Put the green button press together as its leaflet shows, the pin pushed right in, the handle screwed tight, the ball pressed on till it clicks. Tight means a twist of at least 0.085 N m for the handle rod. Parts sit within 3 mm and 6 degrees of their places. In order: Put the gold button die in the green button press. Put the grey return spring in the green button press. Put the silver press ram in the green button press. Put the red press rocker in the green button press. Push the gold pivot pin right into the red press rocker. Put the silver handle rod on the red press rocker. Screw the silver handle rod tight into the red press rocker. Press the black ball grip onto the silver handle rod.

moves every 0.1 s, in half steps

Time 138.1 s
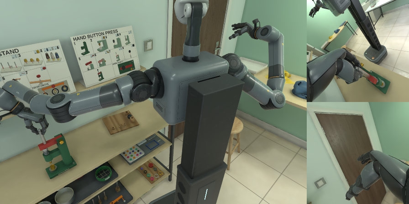C533 R619577558423541549540471587096t517487622i529606623m506607625r482607621e645634457 L360664433500600499402499480004t518464623i525439624m506449623r486458556e416605401

L501500503500538500500e491484520
L501500503500566500500t500479491i499514495m500504498e488462527
L501500503500550500500t500492497i500505498m500502499
L501498503t500501500i500501500m500499500
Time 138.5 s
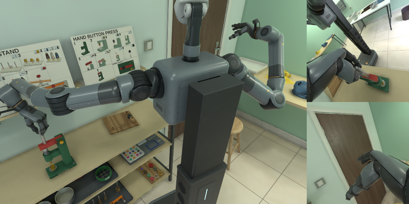C533 R619578558423541549540471587096t517487622i529606623m506607625r482607621e645635457 L360664433500600499401500513004t519464622i525438625m506449622r486458556e414601405

Lt499502500i500499500m500498500
Lt499502500i500499500m500497500
Lt499502500i500498500m500496501
L501500498t499505500i500496500m500492501r500500501
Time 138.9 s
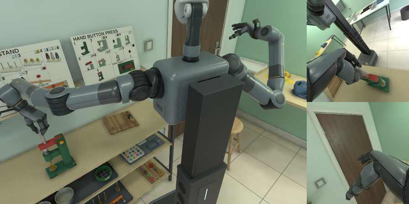C533 R619577558423541549540471587096t517487622i529606623m506607625r482607621e645635457 L360663433500600499401500513010t518467623i525436625m506446623r486458556e414601405

Lt499505501i501495500m500487502r500501505
Li500497500m500486502r500503506
Lt499502501i500501500m500493501r500502507
L499500497500474500500m500499500r500501505
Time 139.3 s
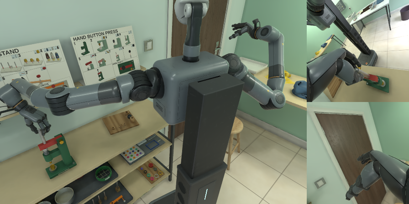C533 R619578558423541549540471587096t517487622i529606623m506607625r482607621e645635457 L360664433500600499401500511023t517472624i525433625m506433625r487460563e414601405

L501500498500430500500r500500504e503482479
R500500500 L501500498500400500500
L501498498502390501500
L501498498502392501500t500494500i499505500m500504500
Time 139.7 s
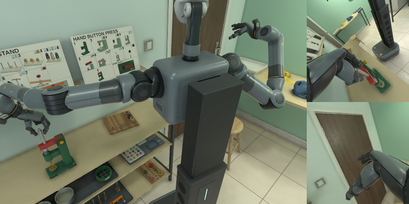C533 R619578558423541549540471587096t517487622i529606624m506607625r482607621e644634457 L360664432499600498419498442021t517472624i525434625m506434624r487460566e417594396

L502498501503402499500
L504498502503414499500t500494500i499506500m500504501
L501500503502442501500t500494500i499506500m500505500
L498502504502472501500t500495500i499506500m500501500e509464509
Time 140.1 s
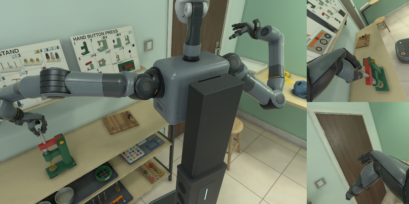C533 R619578558423541549540471587096t517487622i529606623m506607625r482607621e644634457 L361664433499600498459498409010t517466624i525441625m506439625r487460566e421576392

R499500502 L499502502502486501500t500499499i499506499m500499499
Re502500501 L503506499501488498500t501491497i500503498m500504498e507502484
L502504501501488498500t502480493i499508497m500510496r500499498
L501498498500486500500t504470487i499511495m500514494r500500497
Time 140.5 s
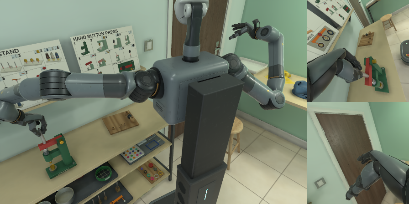C533 R619577558423541549540471587096t517487622i529606623m506607625r482607621e644635457 L361664433500600499468499405006t517464624i524445624m506439625r487460565e423576389

L500494500499488502500t504468485i499512495m500516493
L500496500500488500500t504470486m500517492r500500497
L498496499502488501500r500500497
R500500500 L498496499502488501500m500518491
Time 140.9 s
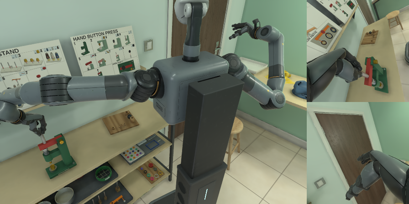C533 R619578558423541549540471587096t517487622i529606623m506607625r482607621e645634457 L361664433500600499476499403003t516462623i524447623m506438625r487460561e425578384

R498500499 L498496499500488500500i499509496r500500497
L497496501500488500500
L497496501499488502500e509508480
L498496499499488502500i499508497m500519491r500499498
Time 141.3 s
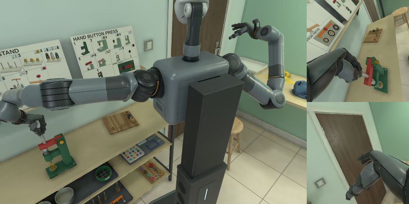C533 R619578558423541549540471587096t517487622i529606623m506607625r482607621e645634457 L361664433500600499485499401003t515462623i524448623m506438625r487460559e427579380

L498496499500488500500
L497496501500486500500t506471486m500521490e507508484
L497496501500486500500r500499499
L498496499502488501500
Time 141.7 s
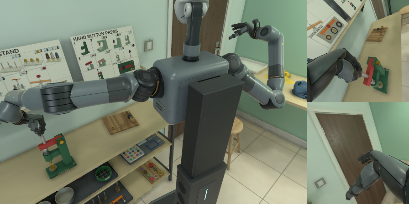C533 R619577558423541549540471587096t517487622i529606623m506607625r482607621e644634457 L361664433500600499494499400002t515462623i524450622m506437625r487458557e429580377

R503500499 L499498502499470502500t507471486i500504498m500522489r500499499e523518464
L497498501497442501500e543536438
R503500499 L498496499500428500500e551540435
L500496500502448501500e537530457
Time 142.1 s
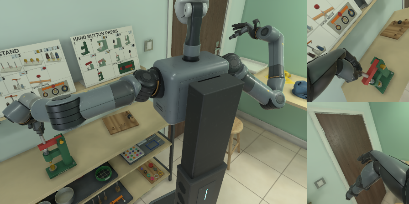C533 R619578558423541549540471587096t517487622i529606623m506607625r482607621e644634457 L361664433500600498534498406001t517461623i524450622m506437625r486458556e436586366

L499496502
L497496501500528500500
L498496499500572500500
R497500501 L498498499500594500500e451538550
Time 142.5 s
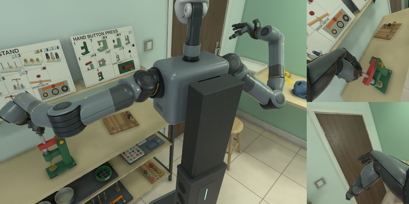C533 R619578558423541549540471587096t517487622i529606623m506607625r482607621e645634457 L360665432500600499505499400001t517461623i524449623m506438625r486458556e435593367

R498500499 L499498502500602500500t504472487m500523488
L500496504500574500500
L500494504500532500500
hold
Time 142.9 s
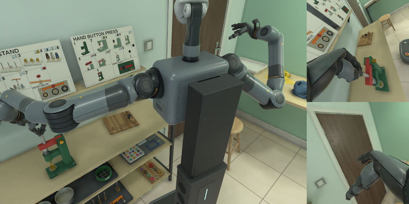C533 R619578558423541549540471587096t517487622i529606623m506607625r482607621e645635457 L360664432499600499464498407000t520461623i524449623m506439625r486458556e427597377

hold
L501494503t500475488m500519489
L501494503500498500500t500488496i500502499m500509496
Lt500501500i500499500m500501500
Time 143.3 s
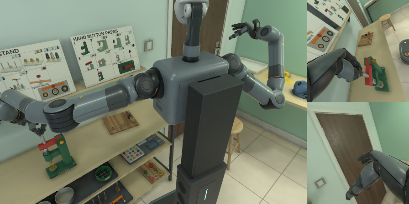C533 R619578558423541549540471587096t517487622i529606623m506607625r482607621e645635457 L360664432499600498465498406002t519462623i524448623m506439625r486458556e427596377

R502500501 Lt500501500m500499500
L499496502t500501500i500498500m500499500
Lt500501499i500497500m500498499
Lt500503499i500496500m500496499
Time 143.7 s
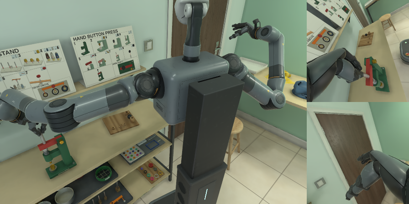C533 R619578558423541549540471587096t517487622i529606623m506607625r482607621e645635457 L360664433499600499465498406008t520465623i524446623m506437625r486458556e427596377

Lt498511499i501487501m500492499r500501504
Lt497512500i501484502m500494500r500502506
R499500502 L501500498i501488501m500498500r500503507
Lt498503500i500496500r500501506
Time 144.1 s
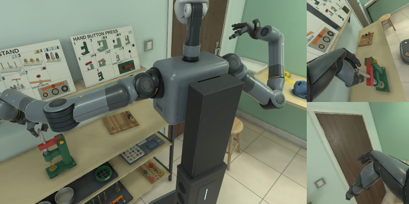C533 R619578558423541549540471587096t517487622i529606623m506607625r482607621e645635457 L360664433499600499465498406029t517476623i526431624m506431625r487460563e427596377

L501492498t499499500i500501500r500500504e501492498
L501470498e501480498
L506454505t500504500i500495500m500495500
L519450522501500498500t500507500i501493500m500493500r500500501
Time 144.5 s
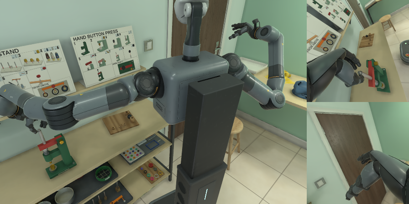C533 R619578558423541549540471587096t517487622i529606623m506607625r482607621e644634457 L361657434499600499465499406032t517477623i526429624m506429625r487460566e427593376

L532464541502500496500
L549494562502498496500
L558520575502498496500e504494495
R500500500 L562530581502498495500e496492505
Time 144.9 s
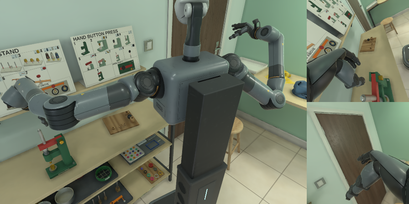C533 R619578558423541549540471587096t517487622i529606623m506607625r482607621e645634457 L372657447502600500466500406041t517482623i526425624m506425625r487460567e429592374

L564532582504498495500e491494509
L562532581503498497500e492490512
L561536578503498497500e486490520
L561538578504498495500e483486528
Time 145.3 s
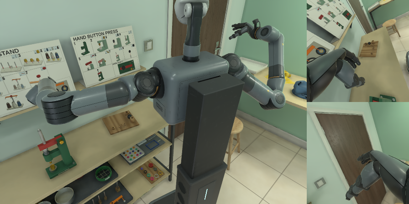C533 R619578558423541549540471587096t517487622i529606623m506607625r482607621e644635457 L386664465505600502467503406041t517482623i526425624m506425625r487460567e426589378

L561540578504498495500
L559542579503498497500
L558544577503498497500
L556544576505496498500
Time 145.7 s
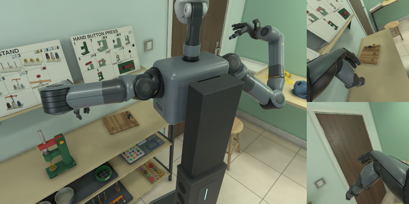C533 R619578558423541549540471587096t517487622i529606623m506607625r482607621e644634457 L399674482508600503469505405041t517482623i526425624m506425625r487460567e421587387

L556546576505496498500
L558546577504498495500
L559544577
L559544577503498497500
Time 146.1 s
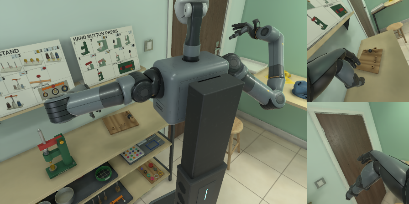C533 R619577558423541549540471587096t517487622i529606623m506607625r482607621e644634457 L411683498510599505471508405041t517482623i526425624m506425625r487460567e418601394

L559546579505498498500
L559546579505498498500
L559544577503498497500
L559546577503498497500
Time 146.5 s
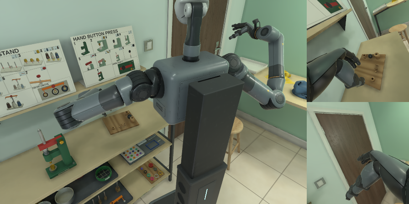C533 R619578558423541549540471587096t517487622i529606623m506607625r482607621e644634457 L424693515513599508472511405041t517482623i526425624m506425625r487460567e418617404

L558546577503498497500
L558546577503498497500
L558546577504498500500
L558546577504498500500
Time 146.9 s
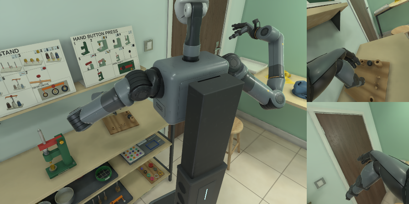C533 R619578558423541549540471587096t517487622i529606623m506607625r482607621e644634457 L437703532515598510474514405041t517482623i526425624m506425625r487460567e422632418

L558546577503498497500
L558546577503496497500
L554550570
L541558551
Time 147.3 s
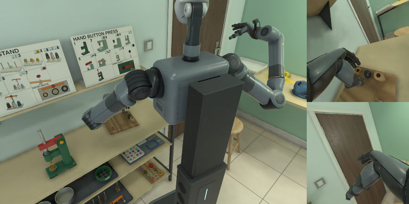C533 R619578558423541549540471587096t517487622i529606623m506607625r482607621e645634457 L449713547517598512476516404041t517482623i526425624m506424625r487460567e431642433

L524552530502500501500
L508530510
hold
hold
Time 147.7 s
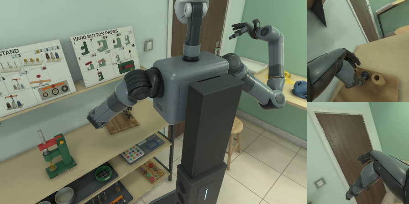C533 R619578558423541549540471587096t517487622i529606623m506607625r482607621e644634457 L451719549517598512476516404041t517482623i526425624m506424625r487460567e435645438

hold
L500502500
L501504503
L503518503
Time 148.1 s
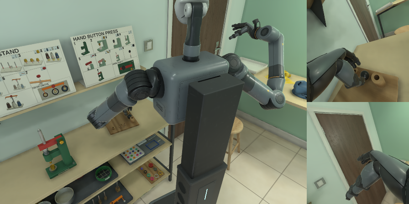C533 R619578558423541549540471587096t517487622i529606623m506607625r482607621e644634457 L451719550517598513476516404041t517482623i526425624m506424625r487460567e435645438

L504538506
L504544506
L504540506
L503528503
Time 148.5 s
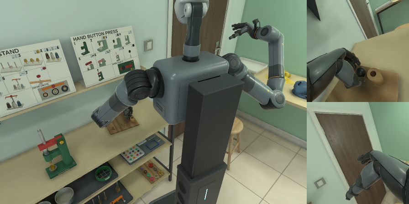C533 R619578558423541549540471587096t517487622i529606623m506607625r482607621e644634457 L452728551517598512476516404041t517482623i526425624m506424625r487460567e438647442

L504518502
L500508500
hold
Lt500499500i500501500m500502500
Lt500495500i500504500m500505500
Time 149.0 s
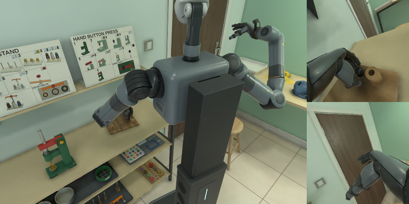C533 R619578558423541549540471587096t517487622i529606623m506607625r482607621e644634457 L452730551517598512476516404041t517482623i526425624m506425625r487460567e439647443

L500502500
Li500504500m500505500
Lt500497500i500504500m500505500
Lt500497500i500504500m500505500
Lt500501500i500504500m500500499
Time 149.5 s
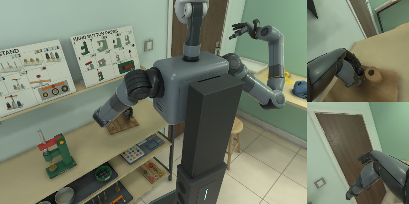C533 R619578558423541549540471587096t517487622i529606623m506607625r482607621e644634457 L452730551517598512476516404030t517478623i525431625m506431625r487460567e439647443

Lt500499500i500500501m500502499
Lt501490498i500503499m500506498r500500498
Lt502481496i499508498m500510497r500500497
Lt502477494i499511497m500511496
Lm500511496r500500497
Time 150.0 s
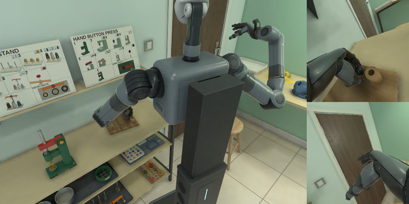C533 R619578558423541549540471587096t517487622i529606623m506607625r482607621e644634457 L452730551517598512476516404027t517476623i525432624m506432624r487460564e439647443

Lt502478494i499511497m500512496r500500497
hold
Lr500500497
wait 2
Lr500499498
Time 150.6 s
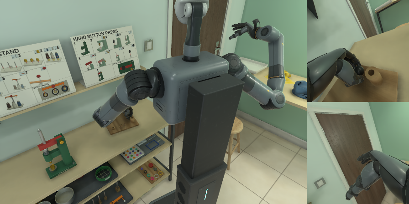C533 R619578558423541549540471587096t517487622i529606623m506607625r482607621e644634457 L452730551517598512476516404027t517476623i525432624m506433624r487459559e439647443

L498502499
hold
Lr500499498
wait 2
L497486501
L496468498500498500500
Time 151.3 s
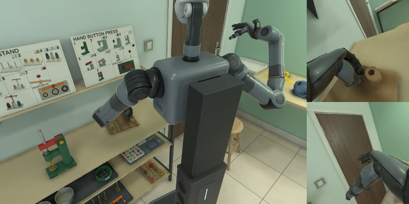C533 R619578558423541549540471587096t517487622i529606623m506607625r482607621e644635457 L452729551517598512476516404027t517476623i525432624m506433624r487458556e439647443

L491446487501494498500
L479432469500488500500
L462434448500478500500
L448446430500470500500
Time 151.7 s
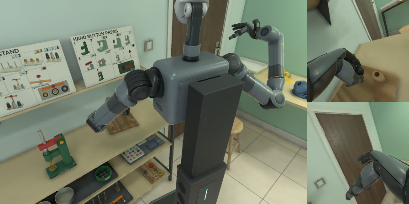C533 R619578558423541549540471587096t517487622i529606623m506607625r482607621e644635457 L447716545515598514485516402027t517476623i525432624m506433624r487458556e435647430

L443454422501468498500
L441454421501466498500
L441454423500466500500
L441454423500466500500
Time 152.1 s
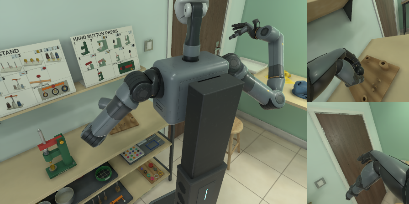C533 R619578558423541549540471587096t517487622i529606623m506607625r482607621e644635457 L434706528512598518510517402027t517476623i525433624m506433624r487458556e436647408

L441454423498466499500
L441456423498466499500
L441456423500466500500
L441456423500466500500
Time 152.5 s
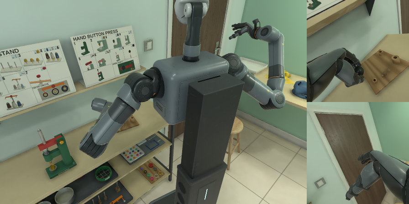C533 R619578558423541549540471587096t517487622i529606623m506607625r482607621e644635457 L421696511507598520535517408027t517476623i525433624m506433624r487458556e440644391

L441454423499466502500
L441454423499466502500
L439454422498466499500
L439456422498466499500
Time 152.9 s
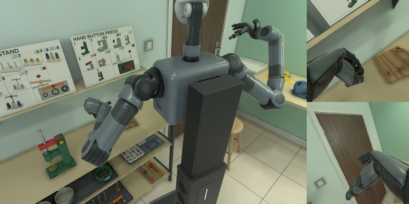C533 R619578558423541549540471587096t517487622i529606623m506607625r482607621e644635457 L408685494501598521557517420027t517476623i525433624m506433624r487458556e447640378

L441456423500466500500
L441456423500466500500
L441454423498464499500
L439454422497464501500
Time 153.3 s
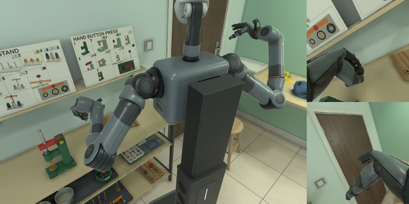C533 R619578558423541549540471587096t517487622i529606623m506607625r482607621e644635457 L395675478496598521576517437027t517476623i525433624m506433624r487458556e453637370

L439456422499466502500
L439456422500466500500e516486479
L439456422498464499500
L441456423498466499500
